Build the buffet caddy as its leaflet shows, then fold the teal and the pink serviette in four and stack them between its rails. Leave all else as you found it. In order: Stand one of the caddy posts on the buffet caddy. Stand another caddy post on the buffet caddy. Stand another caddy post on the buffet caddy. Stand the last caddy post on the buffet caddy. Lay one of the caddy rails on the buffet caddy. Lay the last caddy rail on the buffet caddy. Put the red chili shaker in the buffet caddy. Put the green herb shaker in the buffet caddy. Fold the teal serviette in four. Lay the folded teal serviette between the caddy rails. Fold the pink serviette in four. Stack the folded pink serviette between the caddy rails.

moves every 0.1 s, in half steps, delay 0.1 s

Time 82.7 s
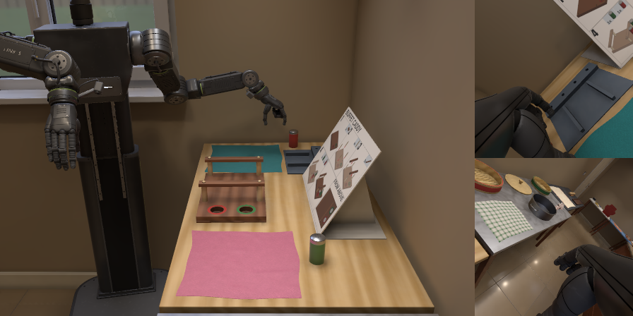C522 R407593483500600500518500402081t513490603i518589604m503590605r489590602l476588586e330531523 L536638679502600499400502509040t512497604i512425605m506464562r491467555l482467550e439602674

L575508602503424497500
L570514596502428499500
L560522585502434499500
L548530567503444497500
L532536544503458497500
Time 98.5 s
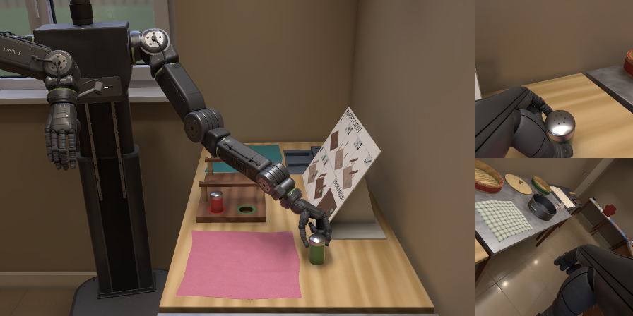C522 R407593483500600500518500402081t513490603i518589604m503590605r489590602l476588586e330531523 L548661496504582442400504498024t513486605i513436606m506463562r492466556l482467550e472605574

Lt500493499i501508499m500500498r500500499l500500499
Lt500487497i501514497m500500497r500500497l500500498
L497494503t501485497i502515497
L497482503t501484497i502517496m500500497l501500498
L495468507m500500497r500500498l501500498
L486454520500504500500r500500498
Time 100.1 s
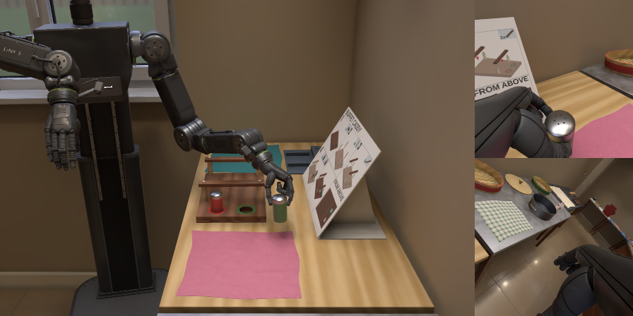C522 R407593483500600500518500402081t513490603i518589604m503590605r489590602l476588586e330531523 L525646528493582443402504518022t513485604i513438605m506462553r492466548l482466544e457626615

L416496614498522501500
L427502602500520500500e476468634
L435510590501518502500e487460625
L448520571501516502500e491460603
L460530555500512503500e488470571
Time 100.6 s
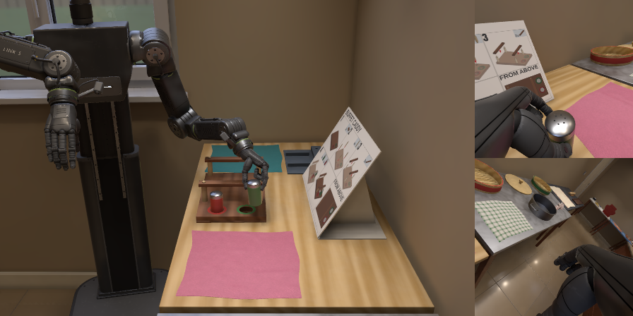C522 R407593483500600500518500402081t513490603i518589604m503590605r489590602l476588586e330531523 L509646550486582444405505532022t513485604i513438605m506462553r492466548l482466544e449623643

L475534535498508501500e488482542
L486534520
L492524509500504500500
hold
hold
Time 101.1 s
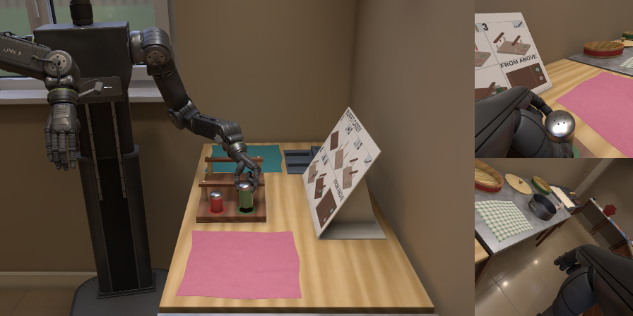C522 R407593483500600500518500402081t513490603i518589604m503590605r489590602l476588586e330531523 L503652557482582445407504537022t513485604i513438605m506462553r492466548l482466544e447619652

L498500501500500500500
hold
hold
L496498501
L494500502e504496505
L493502504e508492509
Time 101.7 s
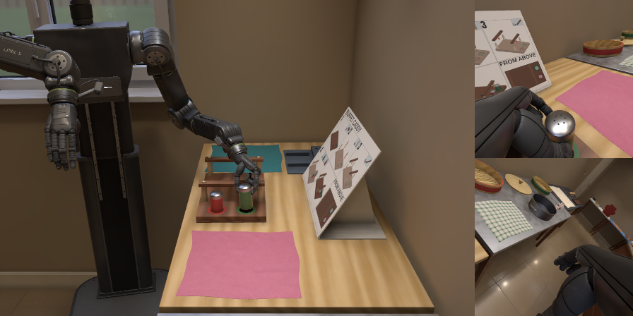C522 R407593483500600500518500402081t513490603i518589604m503590605r489590602l476588586e330531523 L503653557481582445407504537022t513485604i513438605m506462553r492466548l482466544e447619652

L495506504e513490512
L497506503e512492508
L497508503t502484497i501516497m500500499r500499499l500499499e508496503
L498498501e499502498
hold
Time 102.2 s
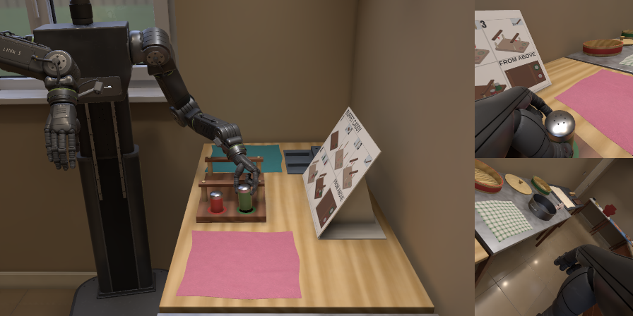C522 R407593483500600500518500402081t513490603i518589604m503590605r489590602l476588586e330531523 L503654557482582446407504537022t513485604i512438605m506462553r492465547l482466543e449618654

L498496501
hold
hold
hold
hold
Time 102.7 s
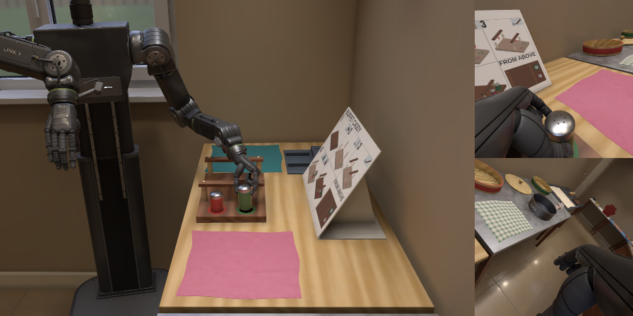C522 R407593483500600500518500402081t513490603i518589604m503590605r489590602l476588586e330531523 L503654558481582446407504537022t513485604i512438606m506462552r492465547l482465543e448618654

hold
hold
L497496503
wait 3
L498498501
L498502501
L500506500t500484497i503516496r499499500
hold
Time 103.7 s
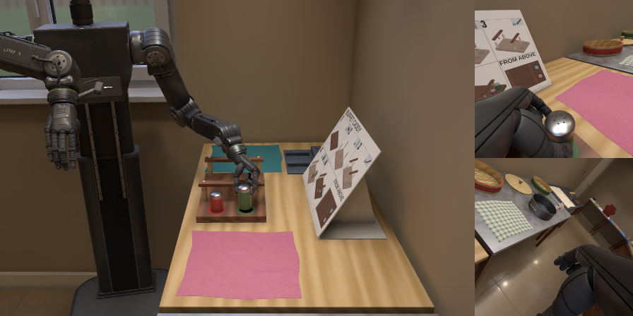C522 R407593483500600500518500402081t513490603i518589604m503590605r489590602l476588586e330531523 L503654558481582445407504537022t513485604i512438606m506462552r492465547l482465543e448618654

L498498501
hold
hold
hold
hold
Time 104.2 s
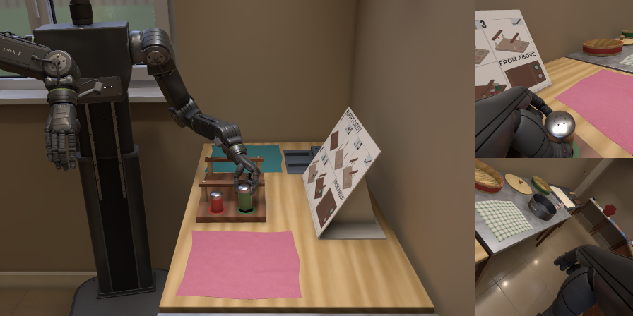C522 R407593483500600500518500402081t513490603i518589604m503590605r489590602l476588586e330531523 L503654557481582446407504537022t512485604i513438606m506462552r491464547l482465543e448618654

hold
hold
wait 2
L498498501
L498496501
hold
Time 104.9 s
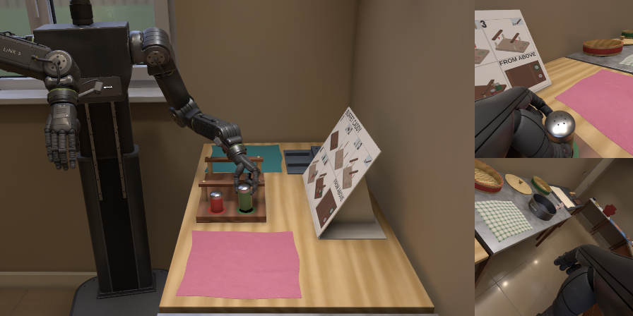C522 R407593483500600500518500402081t513490603i518589604m503590605r489590602l476588586e330531523 L503654558481582446407504537022t512485604i513438606m506462552r491464547l482465543e448618654

hold
hold
L499500498t503484497i502515496
L499504498
L497506497
L499506498
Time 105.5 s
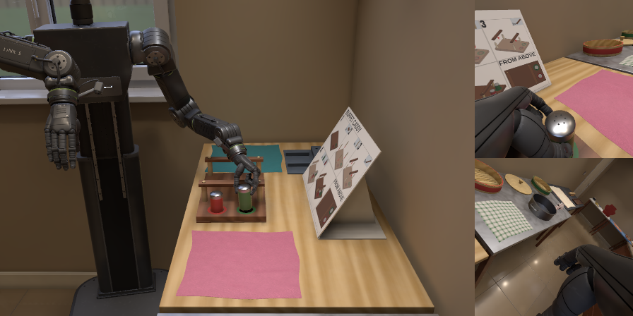C522 R407593483500600500518500402081t513490603i518589604m503590605r489590602l476588586e330531523 L503654557481582446407504537022t513485605i513438605m506462552r491464547l482465543e448618653

L498498501
hold
hold
hold
hold
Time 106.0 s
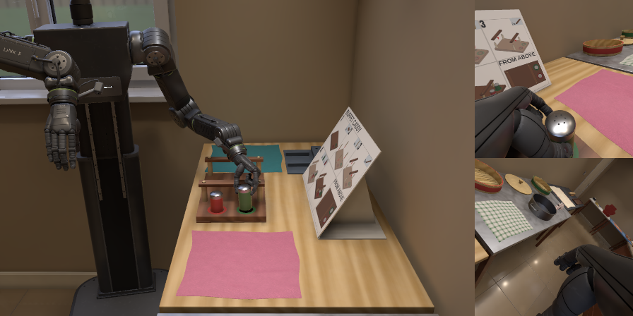C522 R407593483500600500518500402081t513490603i518589604m503590605r489590602l476588586e330531523 L503654557481582446407504537022t514485605i513438605m506462552r491464547l482465543e448618653

hold
L497498500
hold
L497496500
L498496501
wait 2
L498490501
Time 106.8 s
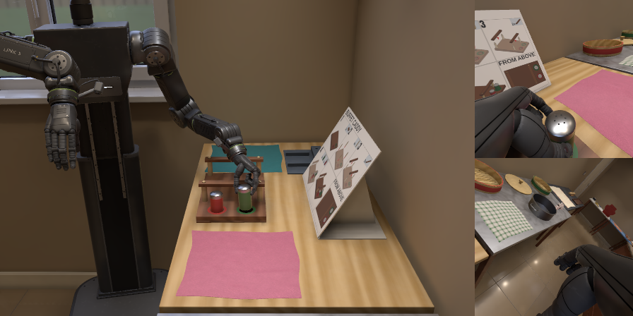C522 R407593483500600500518500402081t513490603i518589604m503590605r489590602l476588586e330531523 L503654557481582446407504537022t514485605i513438605m506462552r491464547l482465543e448618653

L498482501500502500500
L498478501500510500500
L501480502500520500500
L501486502500532500500
L501490502500542500500
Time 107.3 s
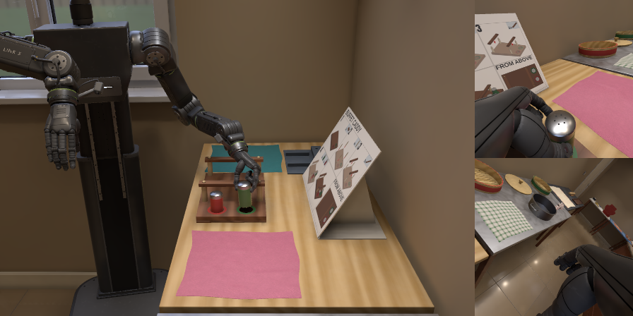C522 R407593483500600500518500402081t513490603i518589604m503590605r489590602l476588586e330531523 L503651557478582447410504543022t514485605i513438605m506462552r491464547l482465543e452617655

L501494502500548500500
L503496500500550500500
L502498499500552500500
L502498499500550500500
L503500500500550500500t500483497
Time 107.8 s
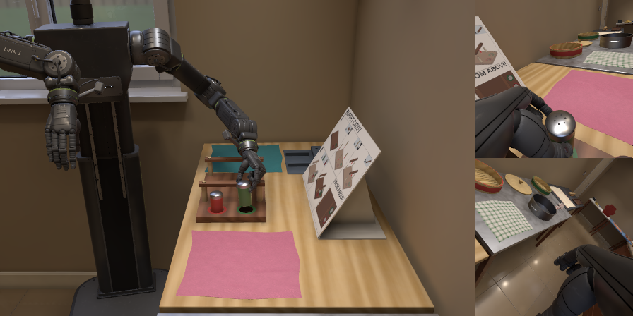C522 R407593483500600500518500402081t513490603i518589604m503590605r489590602l476588586e330531523 L503650557460582459431503573022t514485605i513438605m506462552r491464547l482465543e477599660

L503500500500550500500
L503500500500550500500
L502500499497550500500
L500500497497550500500
L500502497497550500500
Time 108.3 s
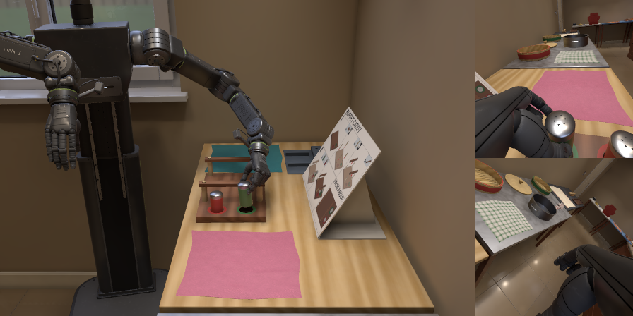C522 R407593483500600500518500402081t513490603i518589604m503590605r489590602l476588586e330531523 L504651557450582473456503590022t512485605i513438605m506462552r491464547l482465543e485594655

L500502497500550500500
L500502497500550500500t502484497e533502443
L500502497500550500500
L500500497500550500500
L499500498499548498500
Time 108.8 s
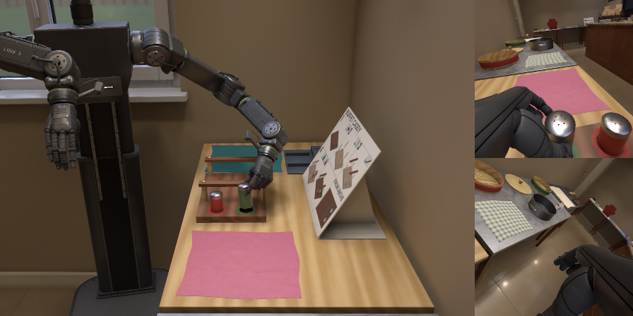C522 R407593483500600500518500402081t513490603i518589604m503590605r489590602l476588586e330531523 L504652557443582491490504599022t512485605i513438605m506462552r491464547l482465543e490596645

L499498498500544497500
L497498500500532500500
hold
Lt503483497
hold
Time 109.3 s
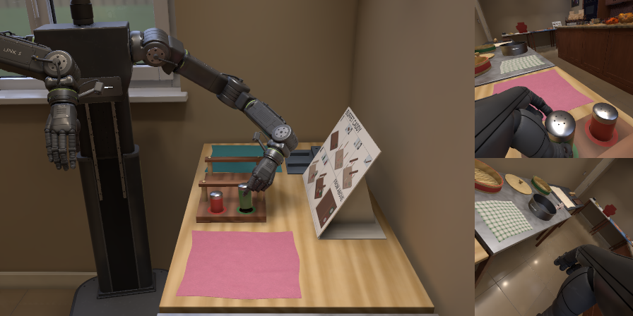C522 R407593483500600500518500402081t513490603i518589604m503590605r489590602l476588586e330531523 L504653557442582505514504599022t513485605i513438605m506462552r491464547l482465543e494596635

hold
L503494500506500500500
L504492499510500502500
L504498499511500504500
L503504500510500505500
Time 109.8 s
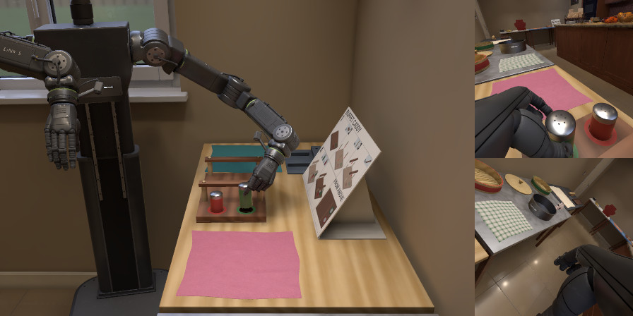C522 R407593483500600500518500402081t513490603i518589604m503590605r489590602l476588586e330531523 L504652557442581507514501599022t514485605i513438605m506462552r491464547l482465543e495595634

L501506502
hold
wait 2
L496498501
L496500501
L497504500
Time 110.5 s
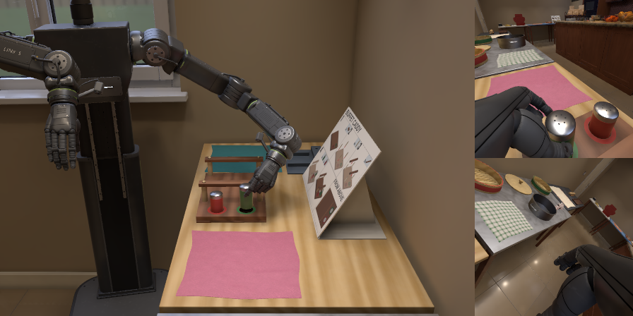C522 R407593483500600500518500402081t513490603i518589604m503590605r489590602l476588586e330531523 L505653557440579510514498599022t514485605i513438605m506462552r491464547l482465543e495595632

L497506500
L497506500
L496504501
L497504503
L497504503
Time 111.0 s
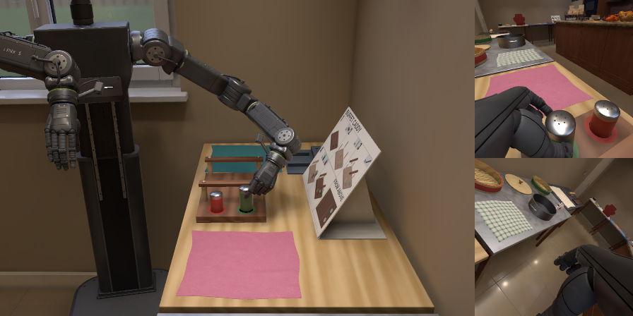C522 R407593483500600500518500402081t513490603i518589604m503590605r489590602l476588586e330531523 L505655556440579510514498599022t514485605i513438605m506462552r491464547l482465543e495596631

L498504501t500484497
L498506501
L498508501
L498510501
L498510501
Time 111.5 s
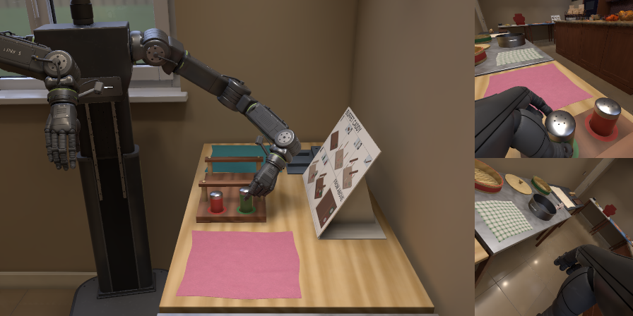C522 R407593483500600500518500402081t513490603i518589604m503590605r489590602l476588586e330531523 L505656556440579510514498599022t513485605i513438605m506462552r491464547l482465543e495597631

L497512503t502484497
L497512503
L497514503
L498512501
L498508501
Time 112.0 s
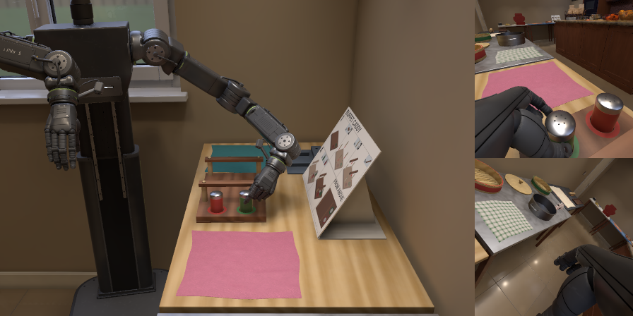C522 R407593483500600500518500402081t513490603i518589604m503590605r489590602l476588586e330531523 L505659556440579510514498599022t513485605i513438605m506462552r491464547l482465543e494598629

L497496503
hold
hold
hold
hold
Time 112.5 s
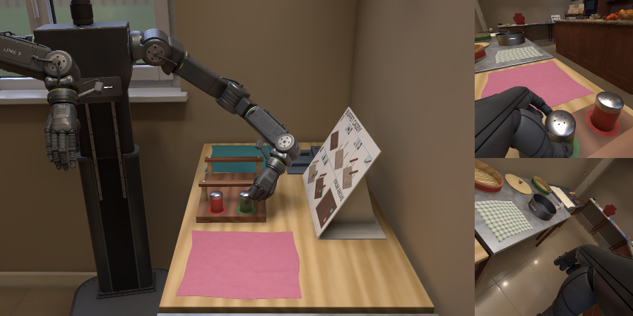C522 R407593483500600500518500402081t513490603i518589604m503590605r489590602l476588586e330531523 L505659556440579510514498599022t514485605i513438605m506462552r491464547l482465543e494599629

hold
L498498501t501487498i501512498
Lt500495499i500505499
Lt500501500i500499500
Lt500501500i500499500
Lt500502500i500498500
